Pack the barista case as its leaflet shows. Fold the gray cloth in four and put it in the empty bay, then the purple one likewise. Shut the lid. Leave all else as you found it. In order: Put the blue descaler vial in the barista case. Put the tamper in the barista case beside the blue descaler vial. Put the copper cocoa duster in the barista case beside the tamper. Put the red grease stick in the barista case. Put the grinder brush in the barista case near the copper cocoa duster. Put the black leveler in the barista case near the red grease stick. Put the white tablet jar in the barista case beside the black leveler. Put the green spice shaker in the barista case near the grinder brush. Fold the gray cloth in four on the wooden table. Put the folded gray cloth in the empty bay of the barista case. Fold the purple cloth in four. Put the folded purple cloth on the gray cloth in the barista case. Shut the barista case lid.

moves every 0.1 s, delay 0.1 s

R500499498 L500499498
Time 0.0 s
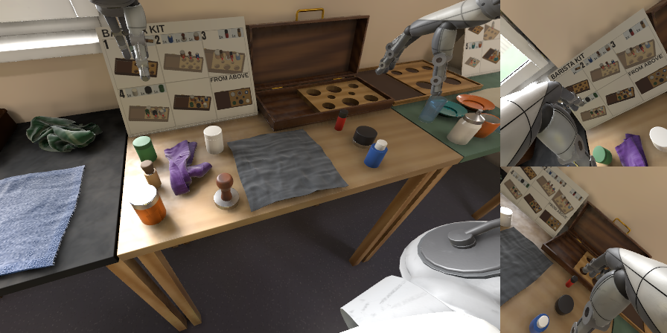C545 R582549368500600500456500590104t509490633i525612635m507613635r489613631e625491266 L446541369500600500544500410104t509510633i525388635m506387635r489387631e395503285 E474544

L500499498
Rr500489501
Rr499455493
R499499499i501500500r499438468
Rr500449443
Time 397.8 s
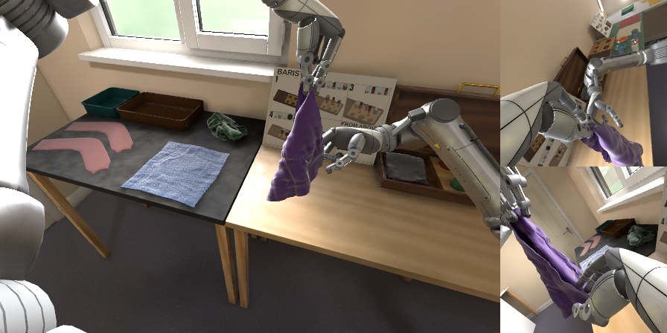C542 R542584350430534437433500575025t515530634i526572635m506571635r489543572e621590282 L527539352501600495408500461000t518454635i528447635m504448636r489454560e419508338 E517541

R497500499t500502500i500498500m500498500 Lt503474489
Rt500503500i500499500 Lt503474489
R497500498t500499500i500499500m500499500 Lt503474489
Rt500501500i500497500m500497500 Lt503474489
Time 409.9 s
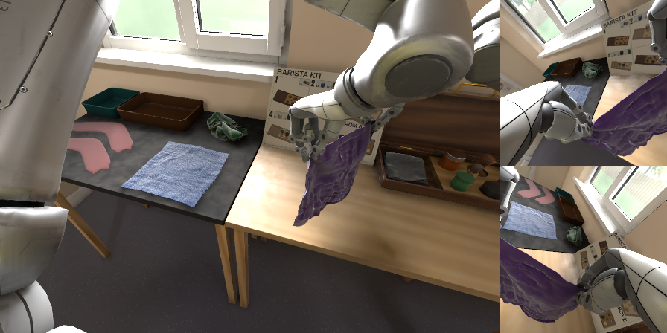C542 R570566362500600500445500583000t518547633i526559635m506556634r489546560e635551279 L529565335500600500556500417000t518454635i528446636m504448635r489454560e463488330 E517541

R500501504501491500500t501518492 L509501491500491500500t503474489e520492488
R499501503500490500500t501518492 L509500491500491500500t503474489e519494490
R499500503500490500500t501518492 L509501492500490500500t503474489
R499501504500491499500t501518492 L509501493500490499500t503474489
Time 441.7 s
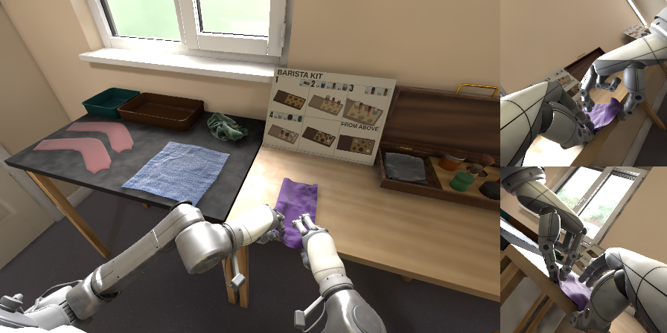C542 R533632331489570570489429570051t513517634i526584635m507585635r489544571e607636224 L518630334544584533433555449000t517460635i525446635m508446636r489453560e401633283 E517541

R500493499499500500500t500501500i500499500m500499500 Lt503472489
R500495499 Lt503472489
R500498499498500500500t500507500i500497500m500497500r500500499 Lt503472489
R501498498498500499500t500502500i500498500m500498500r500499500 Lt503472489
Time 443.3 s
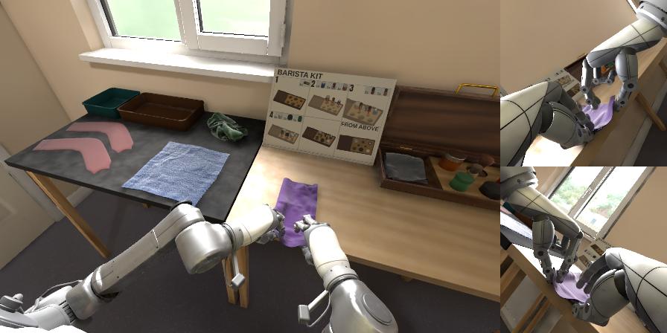C542 R534629329491579561488438578023t515531634i526569636m507569635r489544571e609634231 L518630334544584533433555449000t517460635i525446635m508446636r489453560e401633283 E517541

R501501498498500500500t501503500i500496500m500496500 Lt503472489
R501501498498500500500t501504500i500496500m500496500 Lt503472489
R501501498498500499500i500496500m500496500 Lt503472489
R501501498498500499500t501504500i500496500m500496500 Lt503472489
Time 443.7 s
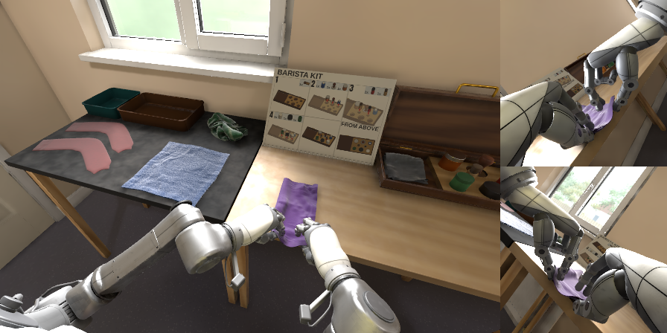C542 R534630329491581558488441580013t516535634i526564636m507564635r489544571e610633231 L518630334544584533433555449000t517460635i525446635m508446636r489453560e401633283 E517541

R500501498497500500500t501504500i500496500m500496500 Lt503472489
R500501497497500500500i500494500m500495500 Lt503472489
R501500497498500499500t501503500i500494500m500495500 Lt503472489
Rt501503501i500494500m500495500 Lt503472489
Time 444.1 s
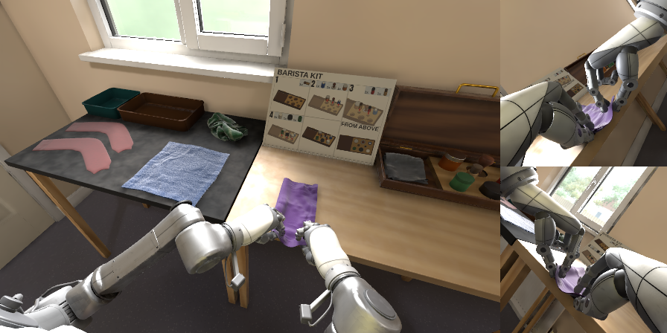C542 R534631328491583555487444582003t517539634i526558636m507559635r489544571e610633232 L518630334544584533433555449000t517460635i525446635m508446636r489453560e401633283 E517541

Rt501504501i500494499m500495500 Lt503472489
Rt501505500m500494500 Lt503472489
Rt501508499 Lt503472489
Rt501508498i498496499m500496498 Lt503472489
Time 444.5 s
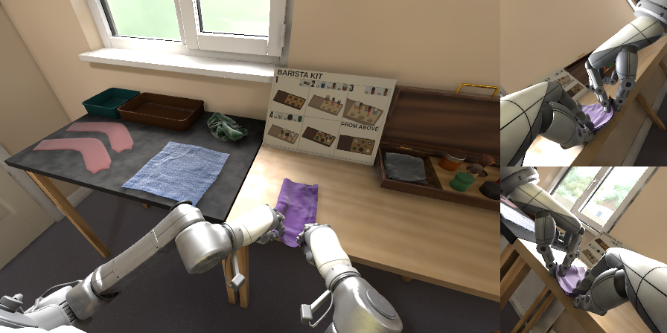C542 R534631328492583555487445582000t517540636i527554636m507555637r489544571e610633233 L518630334544584533433555449000t517460635i525446635m508446636r489453560e401633283 E517541

Rt502518494i497492497m499492495r500500498 Lt503472489
Rt503526490i496487495m498487493r500500497 Lt503472489
Rt504529488i495486494m498486492r500500497 Lt503472489
Rt503528489i495486494r500500497 Lt503472489
Rt503528489r500500497 Lt503472489
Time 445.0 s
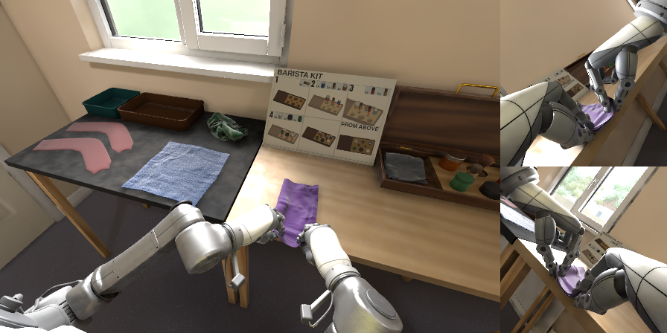C542 R534631328492583555487445582000t517541635i526554636m505553636r489544569e610633233 L518630334544584533433555449000t517460635i525446635m508446636r489453560e401633283 E517541

Rt503527489r500500497 Lt503472489
Rt503527489r500500497 Lt503472489
R500497500499500500500t503526489r500501497e502498506 L500497500t503472489
R501494501t503526489r500501497e503497509 L500494501500500501500t503472489e499495512
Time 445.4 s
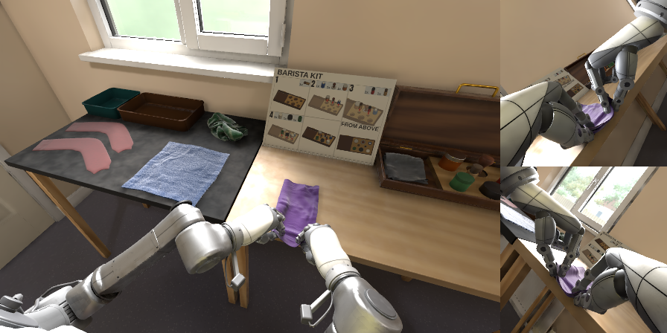C542 R534631328492583555487445582000t517543635i528554636m503551635r489544565e610633233 L518630334544584533433555449000t517460635i525446635m508446636r489453560e401633283 E517541

R502489503499500501500t503526489e503496512 L500489502499500501500t503472489e498490521
R502485504t503526489r500501498e503495515 L500484503t503472489e500489523
R502483504498500500500t503526489e503494517 L500482503498500500500t503472489e503491520
R503483504498500500500t503526489r500501499e502493517 L501482503498500500500t503472489
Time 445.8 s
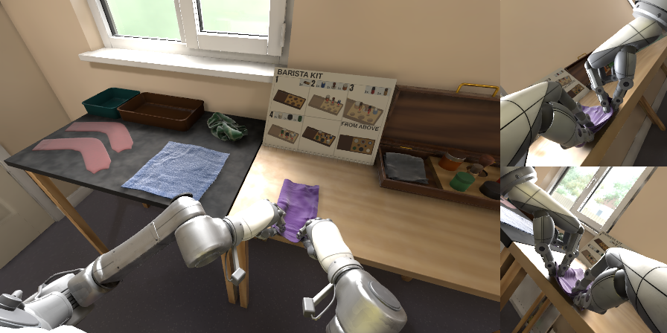C542 R535627329491584553488446583000t517543635i528554636m503551635r489545562e612631237 L518626335543584532433554449000t517460635i525446635m508446636r489453560e400630290 E517541

R503483505498500500500t503526489r500501499e502493517 L501482503498500501500t503472489
R503482505498500501500t503526489e503492518 L501482504498500501500t503472489
R503481506t503526489e503491519 L501481505498500501500t503472489
R504480506498501500500t503526489e503490520 L502480506498500501500t503472489e505486525
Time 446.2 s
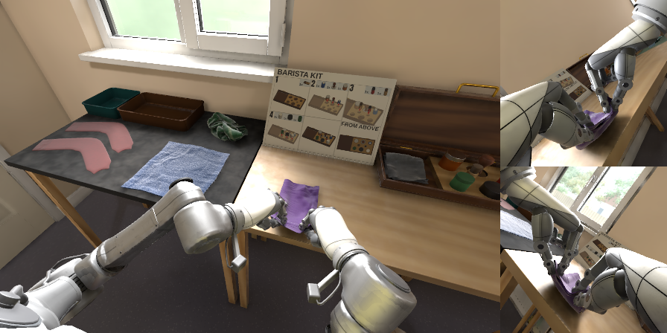C542 R536620331490586551488448585000t517543635i529554636m503551635r489546560e613628244 L519619337542586529433552447000t517460635i525446635m508446636r489453560e403627297 E517541

R504479507498501500500t503526489e503489522 L503479507498500501500t503472489e502478532
R504479508498500501500t503526489i493486494 L503478508498500501500t503472489e504478532
R504478508498500501500t503526489 L503478509498500501500t503472489
R504477508497500500500t503526489 L503478509497500501500t503472489
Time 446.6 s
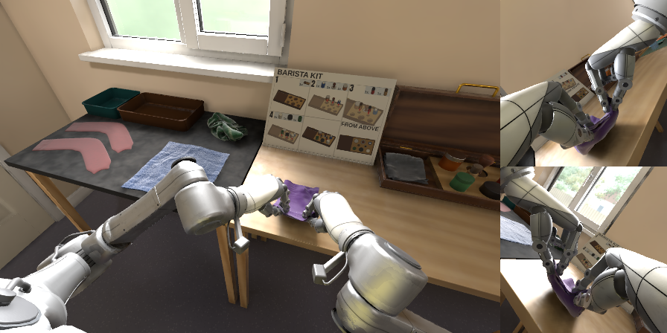C542 R537612334490587548489451586000t517543635i528555636m503551635r489546560e614624253 L520611340541587527432549446000t517460635i525446636m508446636r489453560e405620309 E517541

R504477508497500500500t503526489 L503478508t503472489
R504478508498500501500t503526489 L503478508498500501500t503472489
R504478508498500501500t503526489 L504478508497500501500t503472489
R504478508498500500500t503526489 L504478508t503472489e513487518
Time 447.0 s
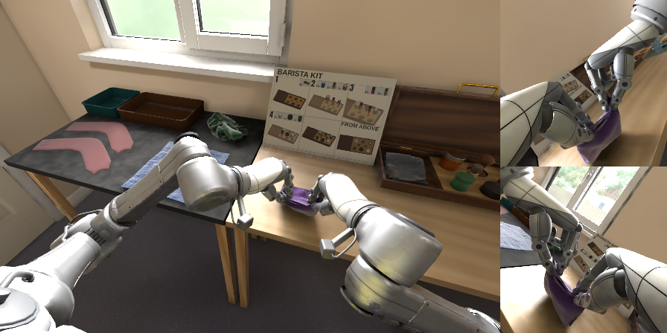C542 R539603338488589545489454588000t517543635i526556636m503551635r489546560e615618262 L521602344540588523431546444000t517460635i525446636m508446636r489453560e409614318 E517541

R505478508498500500500t503526489 L504478508498500501500t503472489e513488517
R505477508498500501500t503526489 L504478508498500501500t503472489
R505477507498500501500t503526489 L505477507498500500500t503472489
R506478506498500500500t503526489 L505478506498500500500t503472489
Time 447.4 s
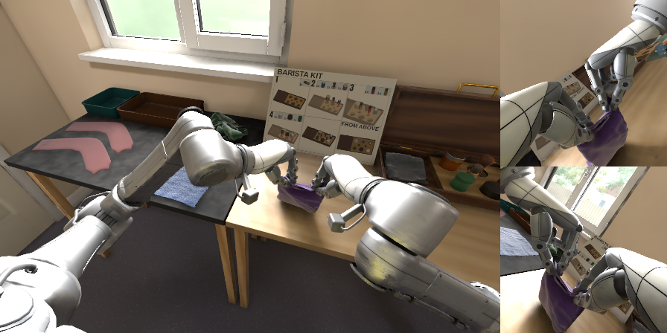C542 R541594342487590542490457590000t517543635i526556636m503551635r489546560e616611270 L523593347539590520431543442000t517460635i525446636m508446636r489453560e414608326 E517541

R506479505498501500500t503526489 L505479505t503472489
R506479505t503526489 L506479505499500501500t503472489
R507480504499500500500t503526489e507482509 L506479504499500501500t503472489e515487513
R508480503t503526489 L507480503t503472489
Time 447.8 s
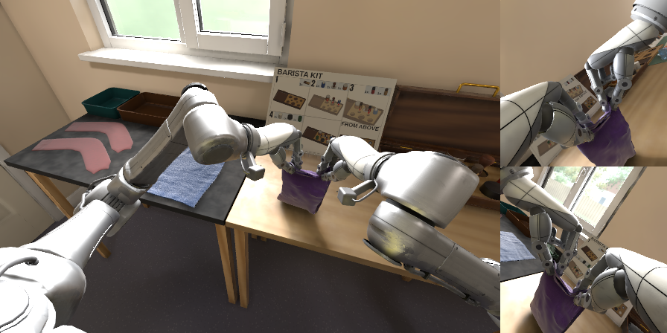C542 R543585345487591539490460591000t517543635i526556636m503551635r489546560e617604276 L525584350539590518431541441000t517460635i525446636m508446636r489453560e419601332 E517541

R508480502499500501500t503526489 L507481502499500500500t503472489
R508480502t503526489 L507480502499500500500t503472489
R508480503499500500500t503526489 L507480503499500500500t503472489
R508480503t503526489 L508480503t503472489
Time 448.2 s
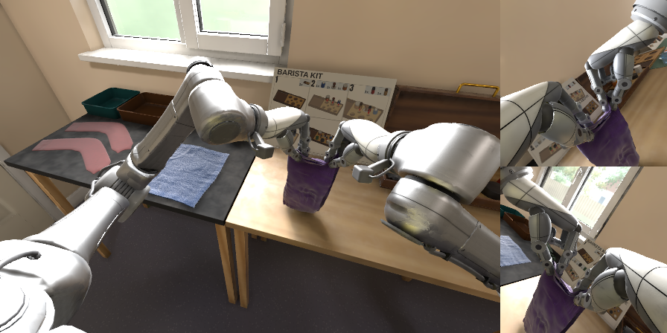C542 R546577346486592538490461592000t517543635i526556636m503551635r489546560e619597279 L528576352538591516431540440000t517460635i525446636m508446636r489453560e425595337 E517541

R508480503499500500500t503526489 L508480502499500501500t503472489e515487510
R508480502t503526489 L507481502t503472489
R506484501t503526489 L505485502t503472489
R504489500500500500500t503526489 L503489501500500500500t503472489
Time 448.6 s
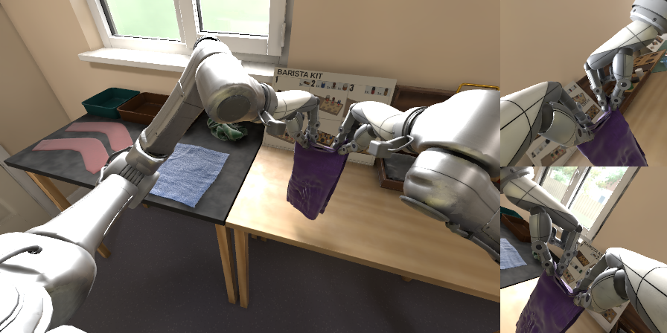C542 R549569348486592536490462592000t517543635i526556636m503551635r489546560e621590282 L532569353538591515430538440000t517460635i525446636m508446636r489453560e431589342 E517541

R502494500t503526489 L501494499t503472489
Rt503526489 L500497499t503472489
R500499499t503526489 Lt503472489
Rt503526489 Lt503472489
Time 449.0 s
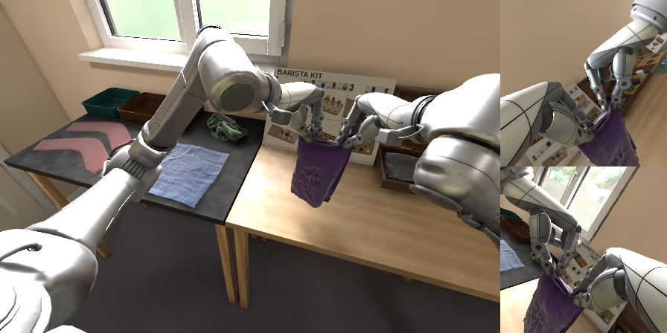C542 R550566348486592536490462592000t517543635i526556636m503551635r489546560e622588282 L533566354537592515430538440000t517460635i525446636m508446636r489453560e432587343 E517541

Rt503526489 Lt503472489
Rt503526489 Lt503472489
Rt503526489 Lt503472489
Rt503526489 Lt503472489
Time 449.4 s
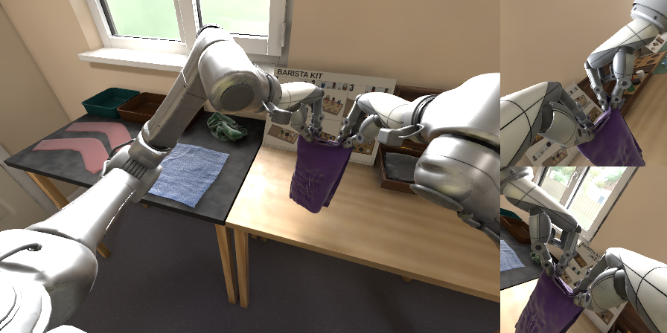C542 R550566348486592536490462592000t517543635i526556636m503551635r489546560e622588283 L533566354537592515430538440000t517460635i525446636m508446636r489453560e432587343 E517541

Rt503526489 Lt503472489
Rt503526489 Lt503472489
Rt503526489 Lt503472489
Rt503526489 Lt503472489
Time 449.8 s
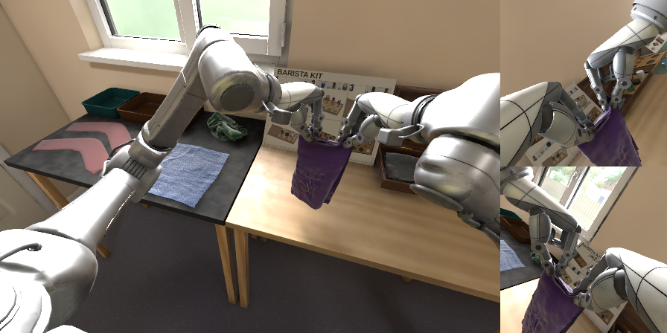C542 R550566348486592536490462592000t517543635i526556636m503551635r489546560e622588283 L533566354538592515430538440000t517460635i525446636m508446636r489453560e432587343 E517541

Rt503526489 Lt503472489
Rt503526489 Lt503472489
Rt503526489 Lt503472489
Rt503526489 Lt503472489
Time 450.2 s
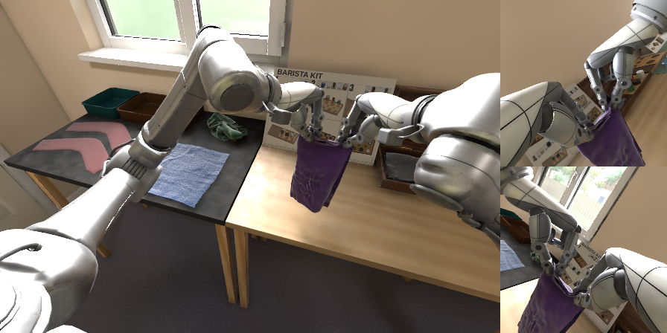C542 R550566348486592536490462592000t517543635i526556636m503551635r489546560e622588283 L533566354538592515430538440000t517460635i525446636m508446636r489453560e432587343 E517541

Rt503526489 Lt503472489
Rt503526489 Lt503472489
Rt503526489 Lt503472489
Rt503526489 Lt503472489 B501498500
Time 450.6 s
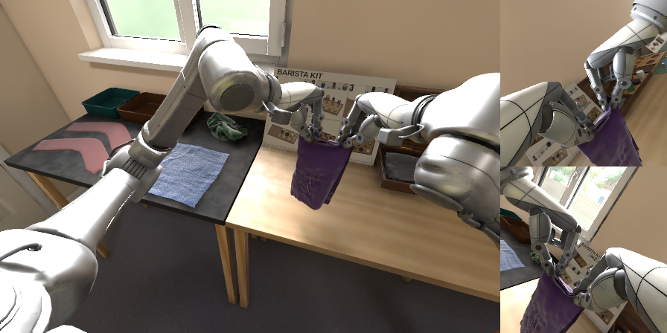C542 R550566348486592536490462592000t517543635i526556636m503551635r489546560e622588283 L533566354538592515430538440000t517460635i525446636m508446636r489453560e432587343 E517541

Rt503526489 Lt503472489 B504490500
Rt503526489 Lt503472489 B508480500
Rt503526489 Lt503472489 B513469499
Rt503526489 Lt503472489 B517459499
